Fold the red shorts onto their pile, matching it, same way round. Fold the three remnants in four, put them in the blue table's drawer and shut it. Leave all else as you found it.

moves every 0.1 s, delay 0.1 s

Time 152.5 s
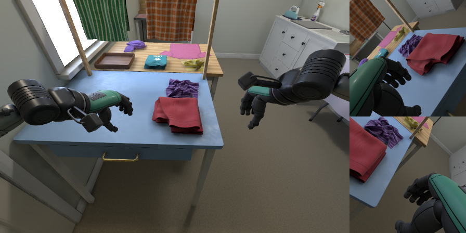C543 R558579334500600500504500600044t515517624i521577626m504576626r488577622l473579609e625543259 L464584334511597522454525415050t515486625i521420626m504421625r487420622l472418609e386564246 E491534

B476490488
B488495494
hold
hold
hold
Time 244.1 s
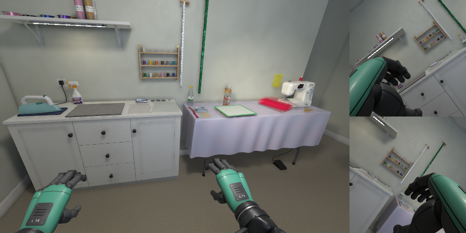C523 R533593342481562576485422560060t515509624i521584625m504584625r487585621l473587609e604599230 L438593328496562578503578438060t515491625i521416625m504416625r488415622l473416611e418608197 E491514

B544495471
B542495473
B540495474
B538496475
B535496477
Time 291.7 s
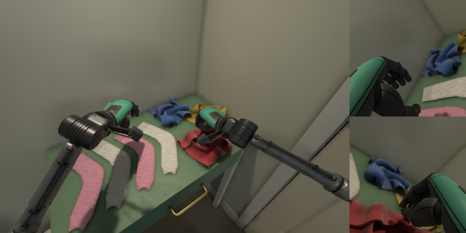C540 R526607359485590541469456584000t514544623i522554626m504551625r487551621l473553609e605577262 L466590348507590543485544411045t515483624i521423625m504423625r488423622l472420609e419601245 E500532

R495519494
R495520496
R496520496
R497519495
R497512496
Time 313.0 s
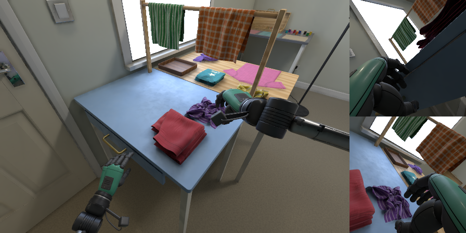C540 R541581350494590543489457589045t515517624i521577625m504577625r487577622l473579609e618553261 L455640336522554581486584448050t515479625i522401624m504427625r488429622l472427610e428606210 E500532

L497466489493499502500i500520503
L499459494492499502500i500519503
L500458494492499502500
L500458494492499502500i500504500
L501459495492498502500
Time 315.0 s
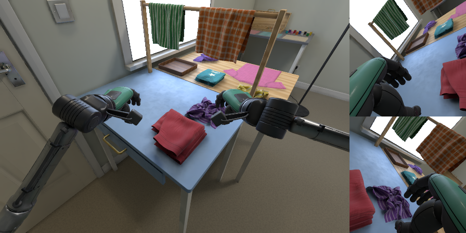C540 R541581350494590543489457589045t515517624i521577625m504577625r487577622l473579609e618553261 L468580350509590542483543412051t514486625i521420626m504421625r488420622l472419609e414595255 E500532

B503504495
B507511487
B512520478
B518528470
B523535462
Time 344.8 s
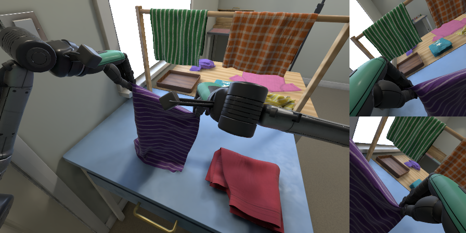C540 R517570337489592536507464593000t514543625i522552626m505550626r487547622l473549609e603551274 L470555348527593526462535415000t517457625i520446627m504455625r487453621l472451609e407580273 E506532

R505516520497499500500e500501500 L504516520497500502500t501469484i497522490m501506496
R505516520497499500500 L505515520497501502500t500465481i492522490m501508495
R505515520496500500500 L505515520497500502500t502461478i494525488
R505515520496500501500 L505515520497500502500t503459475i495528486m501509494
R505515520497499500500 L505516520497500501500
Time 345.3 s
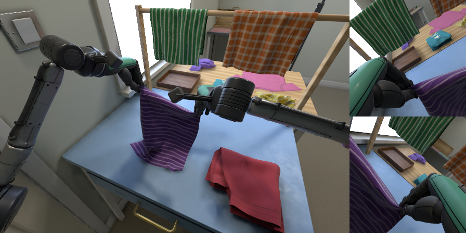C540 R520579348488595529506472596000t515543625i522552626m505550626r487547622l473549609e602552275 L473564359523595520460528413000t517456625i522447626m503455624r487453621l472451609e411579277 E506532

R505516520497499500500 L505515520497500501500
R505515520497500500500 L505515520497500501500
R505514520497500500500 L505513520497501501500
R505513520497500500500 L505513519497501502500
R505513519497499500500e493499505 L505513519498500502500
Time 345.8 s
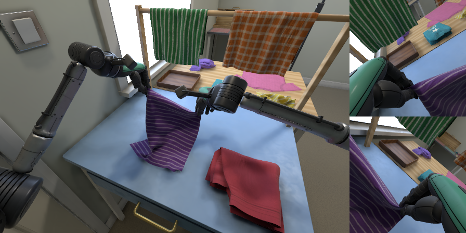C540 R522587359488597522505478597000t515544625i522552626m505550626r487547622l473549609e599554276 L476572370521597513459521412000t517456625i522447626m504455624r487453621l472451609e417578282 E506532

R505513519497499500500e493499505 L504513520498500501500
R505513519497500500500e492500505 L505513519498500501500
R505514519497500500500 L505513519497500501500
R505511519498500500500 L504512518497500501500
R503507511 L503507511499500501500
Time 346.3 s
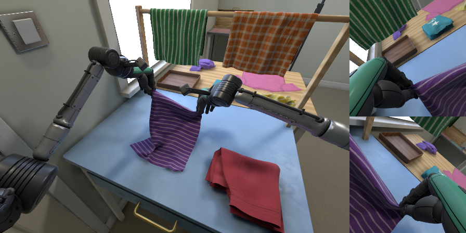C540 R525595369488598516504484599000t515544625i522552626m505550626r487547622l473549609e594555279 L478580381519598508458515411000t517456625i522447627m504455624r487453621l472451609e424575288 E506532

R501502503500500500500
R500499499500500500500 Lt503462478i496527487m502508495
Lt502469485i497522490m501506497
Lt501477490i497518493m501504498
Lt500480492i497517494m502503499
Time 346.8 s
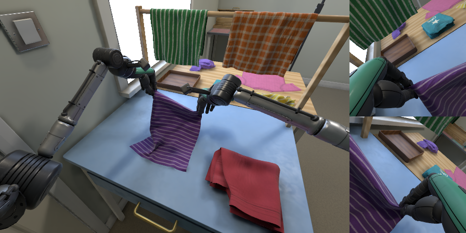C540 R526596371487598515504485599000t515544625i522552626m505550626r487547622l473549609e593555280 L479581383518598508458515411000t517456625i522446627m503455624r487453621l472451609e425573289 E506532

R500500500
hold
hold
Lm500501499
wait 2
R500503500501503500500 L499505501501503500500
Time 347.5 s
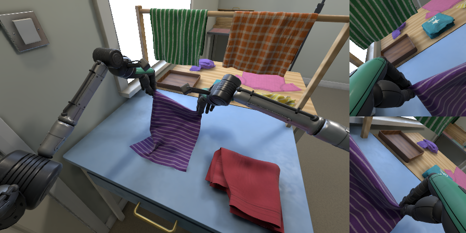C540 R526596371487598515504485599000t515544625i522552626m505550626r487547622l473549609e593555280 L479582383518598508458515411000t515455624i518445627m505457623r487453621l472451609e425574289 E506532

R500506500503507499500 L498511502503506499500
R499508500503509499500 L497513502503508498500
R498508499503508499500 L497512501503507499500
R497505493504505499500 L496509495504504499500
R496500487504502499500 L494505489504501498500
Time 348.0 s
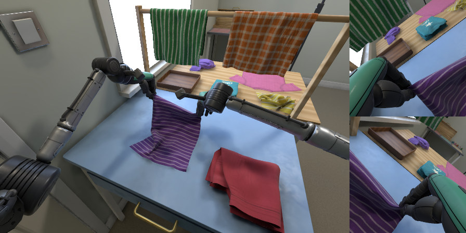C540 R525600371491597521516480597000t515544625i522552626m505550626r487547622l473549609e591558280 L478587383520597510449520416000t514455624i518446626m505457623r487453621l472451609e424576287 E506532

R495498485504501499500 L494502486504500497500
R494499485504500499500 L494503485503500497500
R494499485504500500500 L494504486503500498500t503478491i501519493m500501499
R494499485505501500500e505501497 L494504486503500498500t503480492i501518493
R494502484505501499500 L493506485504499497500
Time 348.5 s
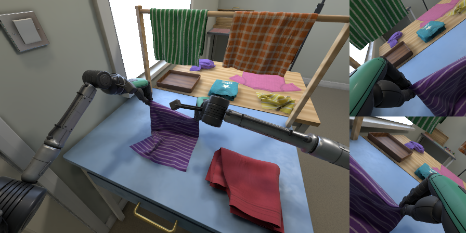C540 R522599363492595530517472595000t515544625i522552626m505550626r487547622l473549609e593560278 L475589376525595517450528418000t515455625i519446627m504458623r487453621l472451609e418582279 E506532

R493504484505501499500 L492509483504499497500
R493506483505501499500 L492509482504500497500
R493506483505500499500 L492510482504500497500
R494506484505500500500 L492510483504499497500
R494507484505501500500 L493510483504499497500
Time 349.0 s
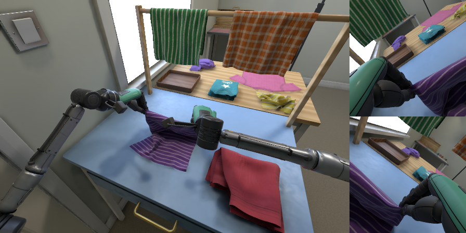C540 R519601355494592539517462591000t515543625i522552626m505550626r487547622l473549609e594563276 L471594367530592525453537420000t515456625i520446626m504458623r487453621l472451609e411589267 E506532

R493508485505501499500 L493513483505500497500
R493510486505501499500 L493516484505500497500
R494511486506501499500 L493517485504500497500
R496512487506501499500e498507497 L494517485504499497500
R495512487506500499500 L494516485505499497500
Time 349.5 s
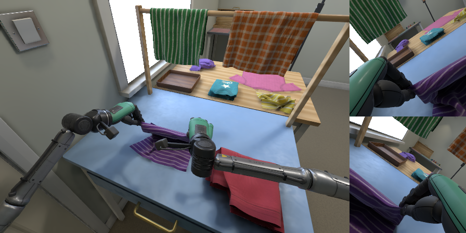C540 R515606347496587548518453586000t515543625i522552626m505550626r487547622l473549609e593569273 L467602359535588533456547423000t515456625i520446626m504458623r487453621l472451609e406593252 E506532

R495512487505500499500 L494516485505500497500
R495512489504501500500 L495517487503500498500
R496511492503501500500 L496517491502500499500
R497510493502500500500 L497516492502500499500
R497510492502500500500 L497516492
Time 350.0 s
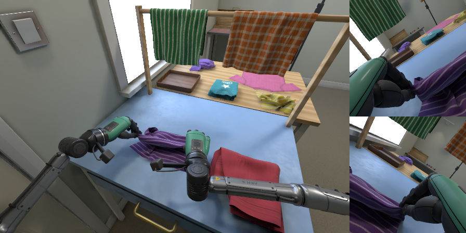C540 R513613342497583555519446582000t515543625i522552626m505550626r487547622l473549609e592573272 L464611352538584540459554426000t515456625i520446626m504458623r487453621l472451609e404595240 E506532

R497511492502500500500 L496516492501500499500
R497510493502500500500 L497515492502500498500
R498506495 L498509495
hold
L500500500
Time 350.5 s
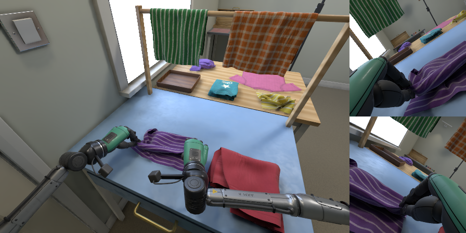C540 R512617338497582557518444581000t515543625i522552626m505550626r487547622l473549609e590576270 L463617349540582542460556428000t515456625i520447626m504458623r487453621l472451609e402594235 E506532

hold
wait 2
R500499500499500500500t505539479i497478490m500489494r500502500l499502500 L499499499499500501500t502483493i500514495m500497500r500497501l500498500
R500499499498500500500t502515492i498495497m499504498r500508500l497510501 L497498499498500501500t501500498i501500499m499488502r500492501l498489501
R499498496497500500500t501486499i499516500m499523502r498527502l498520501 L495497498497500502500t500517500i501484500m498470505r498476501l499476501
R497497493496500500500t501478500i500522500m501525500r499528501l500522500e501496503 L494497498496500503500t500523500i500478499m499470503r499474500l500475500
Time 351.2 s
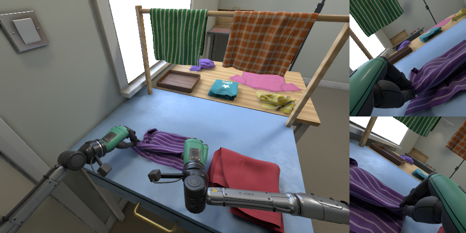C540 R512617338497583555518446582000t514544625i521553626m503552625r487552622l471555610e590576270 L462617348538583540459554426000t515458625i521447626m504453623r487448622l471445610e401594235 E506532

R496497491495499501500t502470499i500522499m501521499r501520500 L491497497495501503500t500525499i500477497m501479500r501481499
R495497489494499501500t500481500r502507498l501509499 L489496496495501503500t500514499i500488498m501491498r501490499l502492499
R495496487494499501500t500492499i500505499m500503499l501506499 L488496495496501503500l501497499
R494496485494499501500t500500501i500500499r500500499 L487496494495501503500t500501500
R494496484495500500500t500501500i500499500 L485496493495500503500i500501501
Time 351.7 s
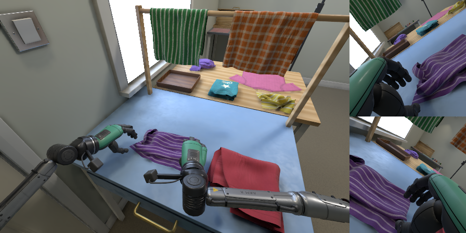C540 R509615332495588547518455587044t515517624i521576625m504576625r488576622l472576609e591575271 L456616346534588532455545423042t515482624i521424625m504425625r487424622l472423609e398591235 E506532

R493495484495500500500l500501500 L484494493496500503500l500499500
R493491485 L484490493497501502500
R495485487497499501500e499495504 L486485494498501501500
R498476492495499501500 L490477498497500502500e492490504
R501468496494499501500 L495469501495500504500e492489514
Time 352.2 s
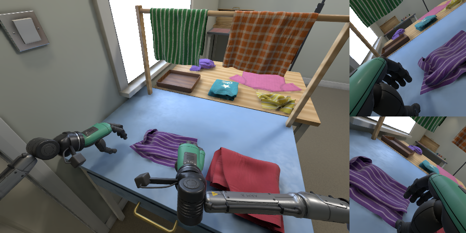C540 R506610324494592540518462591043t515518624i521575625m504576625r487576622l472578609e590575272 L448610342531592526453538421042t515482624i521425626m504425625r487424622l472422609e392585234 E506532

R504463499494499501500 L499462504494501504500
R505464501494499500500 L501463505495501503500
R503477501496500500500 L501476503497500502500
R500492500 L501492501
hold
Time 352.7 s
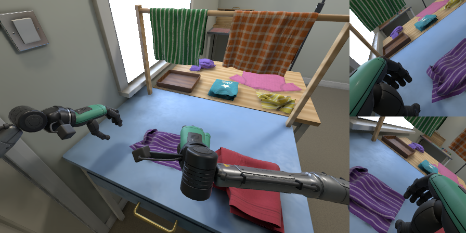C540 R507595323493595531517471594043t515518624i521575625m504576625r487576622l472578609e591569274 L447595344525595519451529418042t515482624i521425626m504425625r487424622l472422609e387578242 E506532

L500500500
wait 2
R501500500
L501500500
R500500500
hold
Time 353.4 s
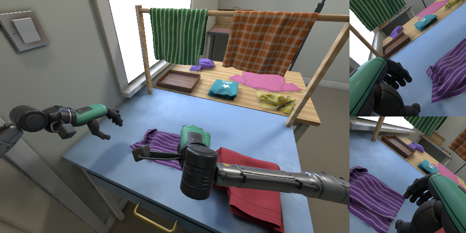C540 R507595323493595531517471594043t515518624i521575625m504576625r487576622l472578609e591569275 L448595344526595519451529418042t515482624i521425626m504425625r487424622l472422609e388578243 E506532

R500500500
hold
R500503500498499499500t500504500i500495500m500496500r500495500l500494500 L501503500499504501500t500495500i500506499m500504500r500505500l500505500
R500509500495497499500 L503509501498510504500
R499514500494495499500t500504500i500495500m500496500r500495500l500494500 L504513501497513507500i500506500m500504500r500505500l500505500
R499515500493495498500t500504500i500495500m500496500r500495500l500496500e503498498 L505514501497514507500t500497500i500504500m500504500r500505500l500505500
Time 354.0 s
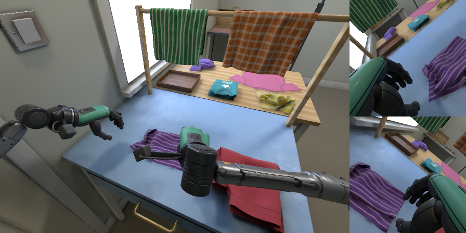C540 R507597323493596526514475596036t515521624i521571625m504572625r487571622l473573609e591570274 L449598344523596514442526423034t515478624i521430625m504428625r487428622l472426609e388577245 E506532

R500515500493495498500m500496500e502497500 L505515500497515507500t500497500m500504500
R500514500493495498500t500503500m500496500 L505515500497515507500t500497500
R500515499493495498500t500503500 L505515500497514507500t500499500i500499500m500499500
R499514500493495498500t500507499i500496499m500499500 L505514501497514507500t500494499i500504500m500501500
R499515500493495498500t500501500i500499500 L506515501497515507500t500499500i500501500
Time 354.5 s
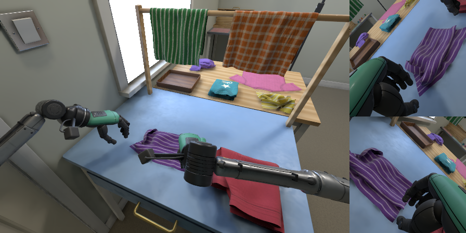C540 R507606322495599513504487599027t515525624i521567625m504567625r487567622l473570609e592570274 L451606344513599504420512441028t515475624i521433625m504431625r487432622l472430609e390577254 E506532

R499514499493495498500t500504499i500497499m500499500 L506514500497515507500t500495499i500502500
R499514500494496499500t501511497i500494499m500496499 L505514500498511505500t501487497i500506498m500504499
R500514500t500501500i499500500m500500501 L502514500t500499500i500501500m501500500
R500514501t499496501i500503501 L501514500500501501500t499504501i500498500m500500501
R500514501m500502501 L500514500t499508502i500495501
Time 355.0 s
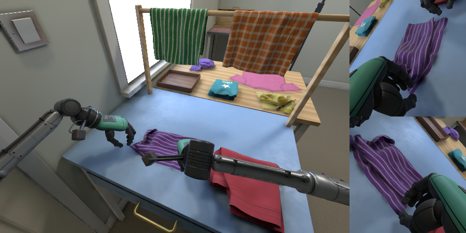C540 R507614322496600503497497600016t516533623i521562624m504566625r487567622l473570609e592571273 L453614344504600498410503457016t516467623i521438624m504434625r487432622l472430609e395578261 E506532

R500514501 L501514500
R500514501i500501500 L501514500
R500510502e499500500 L503510502
R501504505 L506505506
R501500507 L508500509
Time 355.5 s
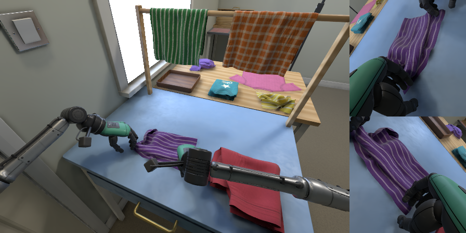C540 R507621323497600503497497600025t515527624i521566625m504567626r487567622l473570609e591573272 L454621344504600498410503457024t515473624i521433625m504433626r487432622l472430609e397581261 E506532

R501500507 L509499509
R501500507 L509500508
R501500507 L508500509
R501500507 L508500509
R501500508 L508500509
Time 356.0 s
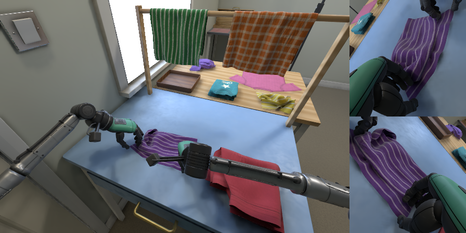C540 R507621327496600503497497600025t515527624i521567625m504567626r487567622l473570609e591573273 L458621349504600498410503457024t515473624i521433625m504433626r487432622l472430609e401582266 E506532

R501500506 L506500506
L503500503
L501499500
hold
hold
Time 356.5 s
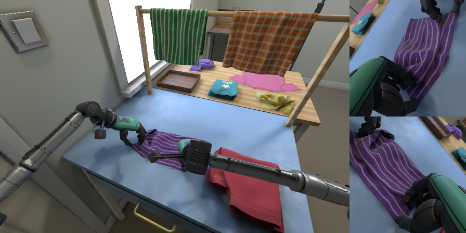C540 R508621329496600503497497600025t515527624i521566625m504567626r487567622l473570609e591572273 L461621352504600499410503457024t515473624i521433625m504433626r487432622l472430609e404582268 E506532

hold
R499502499 L499502499
R499503499 L498504498
R500503499 L498504499
R500503500 L499503500
hold
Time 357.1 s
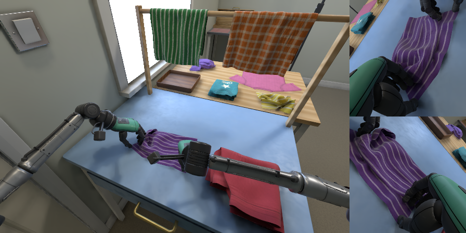C540 R507623329496600503497497600025t515527624i521566625m504567626r487567622l473570609e590573273 L460623351504600499410503457024t515473624i521433625m504433626r487432622l472430609e404582268 E506532

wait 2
Rt501500501
Rt501504500i500496500m500494499r500495500l500495500 Lt500495500i500504500m500506499r500505500l500505500
Rm500494500
Rt501505500i500495500r500495500l500495500 Lr500505500l500505500
Rt500504500i500495500m500495500r500495500l500495500 Lt500495500i500504500m500505500r500505500l500505500
Rt500504500i500495500m500495500r500495500l500495500 Li500504500r500505500l500505500
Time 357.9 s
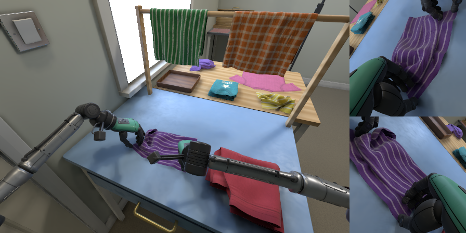C540 R507623329496600503497497600017t515530624i521563625m504561625r487563622l473565609e590573273 L460623352503600499410503457017t515470624i521437625m504439625r487437622l472435609e404582268 E506532

Rt500504500i500495500m500495500r500495500l500495500 Lt500496500i500504500m500504500r500505500l500505500
Rt500505500i500495500m500495500r500495500l500495500 Lt500495500i500504500m500505500r500506500l501506500
Ri500495500m500495500r500495500l500495500 Lt500495500i500504500r500506500l501506500
Rt500505500i500495500m500495500r500495500l500495500 Lt500494499i500504500m500505500r500506500l500506500
Rt500505500i500495500m500495500r500495500l500495500 Lt500494499i500505500m500505500r500506500l500505500
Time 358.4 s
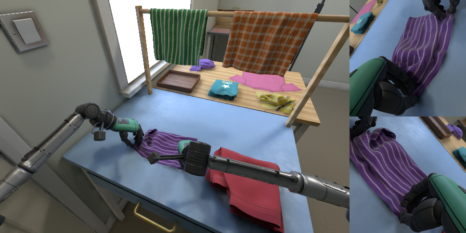C540 R507623329496600503497497600005t515535624i521555626m504554626r487555622l472558609e590573273 L460623352503600499410502457006t515465625i521443625m504445625r487445622l473443609e404582268 E506532

Rt500505500i500495500m500495500r500495500l500495500 Lt500494500i500505500m500505500r500506500l500505500
Rt500506500i500494499m500495500r500495500l500495500 Li500505500m500505500l500504500
Rt500507499l500496500 Lt500495500i500505500
Rt500507499i500497499m500498499 L500501500t500492499i500505499m500504499
Rt501519493i499491497m500494497 Lm500502499
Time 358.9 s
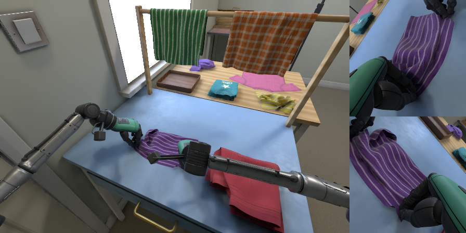C540 R507622329496600504497496600000t515538626i521549625m504549626r487548622l472550609e590573273 L460623352504600499410503457000t515461625i521449626m504450626r487452622l472450609e404582268 E506532

Rt503534483i498483492m501490494 Lt502481493i499509497m501506497
Rt506542474i497477488m502487492 Lt504466483i498517492m502511494
Rt506540475 Lt506456473i497523488m502514492
Lt506460475
Rt506535478
